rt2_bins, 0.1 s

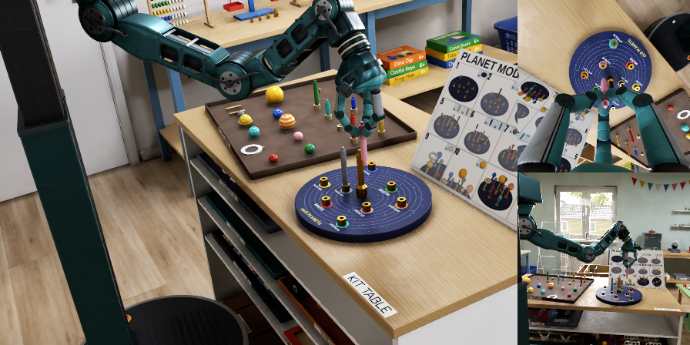R 495 -430 209, 0 1 -100, -29 96 1, 6, tips 0 -10 151, 11 7 152, -9 5 151. Base. Camera -9 -1519 755, 22 86 -46, 94 -31 -12

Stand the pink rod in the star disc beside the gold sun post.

0 128 127 118 130 129 125 245 128 128 128 128 128 128 128 128 128 128 128 128
